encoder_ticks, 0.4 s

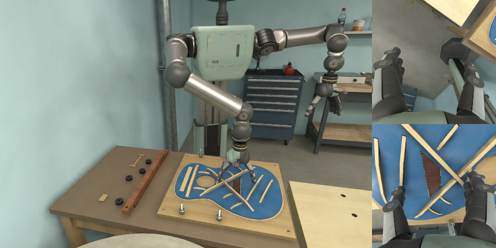R joints 79 13 -115 83 -62 -8 -84, 495 -52 61, 0 -1 -100, -42 -91 1, 126, tips 0 -73 146, 23 75 146, 0 71 147, -23 76 146. L joints 133 81 -137 127 -84 3 -137, 371 415 276, -1 1 -100, 0 -100 -1, 126, tips 0 76 145, 23 -74 147, 0 -74 147, -23 -74 147. Torso joints 929. Base. Camera 1226 -391 670, -90 15 -41, 17 98 -3
2950,2195,744,2998,1339,1961,1093,126,0,-73,146,23,75,146,0,71,147,-23,76,146,3566,2968,491,3489,1095,2079,492,126,0,76,145,23,-74,147,0,-74,147,-23,-74,147,929,0,0,2048

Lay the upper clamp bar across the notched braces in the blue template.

2957,2201,748,3011,1333,1961,1099,119,0,-68,145,23,67,147,0,65,147,-23,67,147,3567,2968,491,3490,1095,2079,492,126,0,76,145,23,-74,147,0,-74,147,-23,-74,147,929,0,0,2048
